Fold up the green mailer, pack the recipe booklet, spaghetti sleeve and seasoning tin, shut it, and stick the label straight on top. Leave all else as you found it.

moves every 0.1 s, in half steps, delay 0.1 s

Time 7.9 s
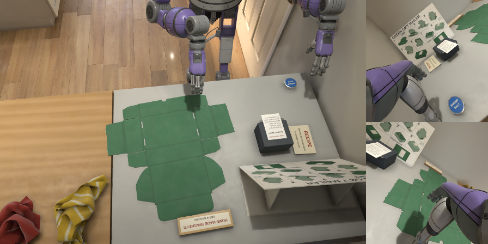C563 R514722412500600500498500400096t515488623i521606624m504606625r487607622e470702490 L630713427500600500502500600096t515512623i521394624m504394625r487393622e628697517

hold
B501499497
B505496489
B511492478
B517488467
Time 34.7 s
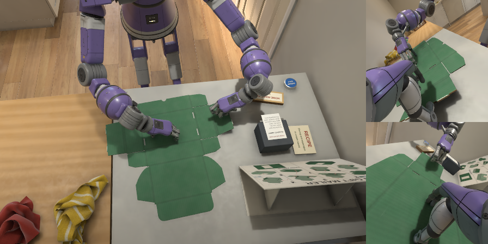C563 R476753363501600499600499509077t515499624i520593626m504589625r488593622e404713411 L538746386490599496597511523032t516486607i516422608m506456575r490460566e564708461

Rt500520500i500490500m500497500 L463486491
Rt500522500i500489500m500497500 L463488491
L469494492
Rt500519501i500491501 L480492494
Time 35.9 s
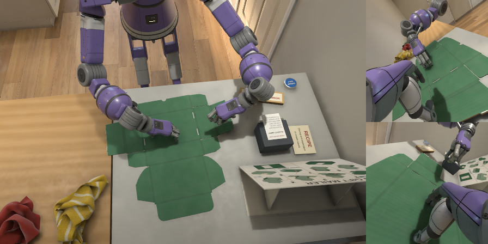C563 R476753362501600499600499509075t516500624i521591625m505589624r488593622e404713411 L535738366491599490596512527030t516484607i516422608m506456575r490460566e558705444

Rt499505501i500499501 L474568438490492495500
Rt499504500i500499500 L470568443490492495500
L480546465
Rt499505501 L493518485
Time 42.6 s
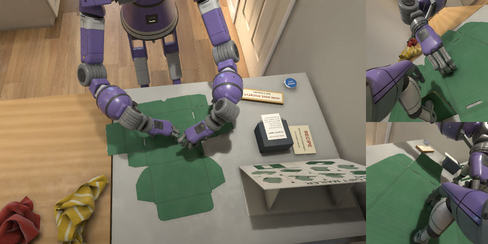C563 R476753362501600499600500509075t516499624i521591625m505589624r488593622e404713411 L507742348494598483594512532030t516484607i516422608m506456575r490460566e542707432

L528432503
L516448499
L505482497
hold
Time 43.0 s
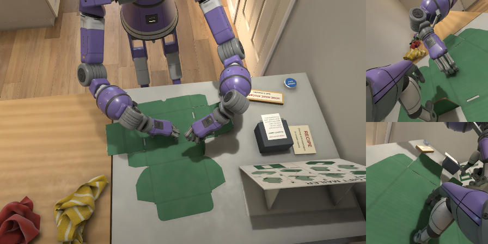C563 R476753362501600499600500509075t516499624i521591625m505589624r488593622e404713411 L513732349494598483594512532030t516484607i516422608m506456575r490460566e546704432

hold
hold
L510494534501484502500
L519486571502468503500
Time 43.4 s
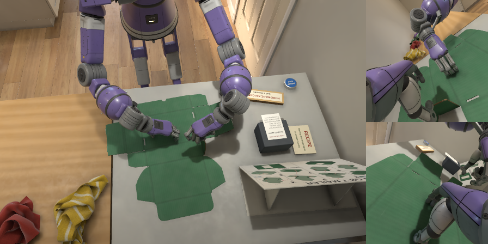C563 R476753362501600499600499509075t516500624i521591625m505589624r488593622e404713411 L513731350494598483594512533030t516484607i516422608m506456575r490460566e548705435

L523484587502462503500
L521484589502462503500
L519486585503462505500
L514490584505462504500
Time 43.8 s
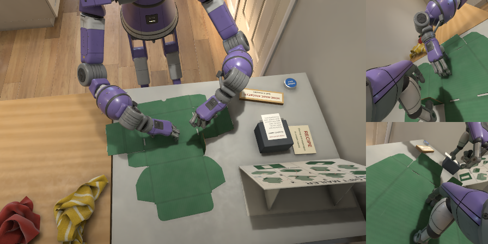C563 R476753362501600499600500509075t516499624i521591625m505589624r488593622e404713411 L518727368496598482581513557030t516484607i516422608m506456575r490460566e557713456

L492502572505462504500
L465518556503462505500
L441530545503462505500e451544550
L426536540505462504500
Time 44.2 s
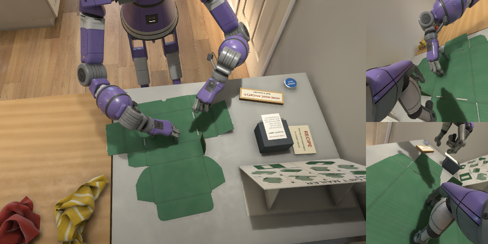C563 R476753362501600499600500509075t516499624i521591625m505589624r488593622e404713411 L514728383498599483561515578030t516484607i516422608m506456575r490460566e553719471

L424538537504462502500
L424538537502462503500
L423538535502462503500
L425540534502462503500
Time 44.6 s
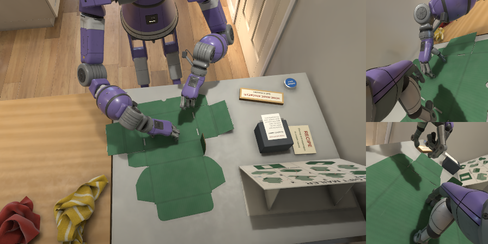C563 R476753362501600499600500509075t516499624i521591625m505589624r488593622e404713411 L498736393499599485536514592030t516484607i516422608m506456575r490460566e536728480

L422540531504462502500e407522541
L421538525504462502500e432514520
L419538514501462502500e455508493
L417540508501462502500e460506476
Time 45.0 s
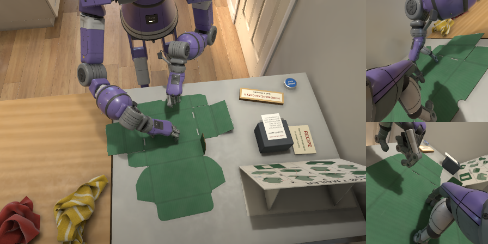C563 R476753362501600499600500509075t516499624i521591625m505589624r488593622e404713411 L481744400501599487508513599030t516484607i516422608m506456575r490460566e521732485

L415540505502462503500e443504475
L421536503502464503500e424502489
L449522502501476502500e442500499
hold
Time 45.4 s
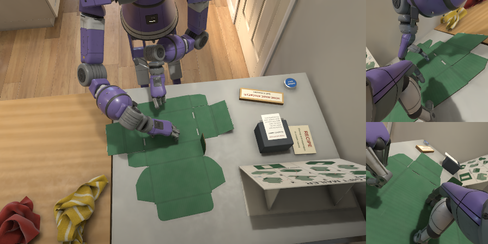C563 R476753362501600499600500509075t516500624i521591625m505589624r488593622e404713411 L464752402502599488482512598030t516484607i516422608m506456575r490460566e508732482

hold
hold
L501516497
L501530497
